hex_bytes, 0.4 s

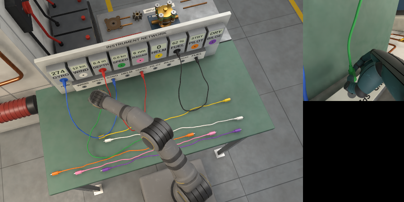R -263 1117 481, 17 64 75, -83 50 -25, 4, tips 15 26 90, 15 48 92, 5 38 53. Base. Camera 1181, -1 93 37, 100 1 0

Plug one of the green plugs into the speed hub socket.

75579D89A79C91E7A5FFF80C8197FF80D7E67F2800800800800800800
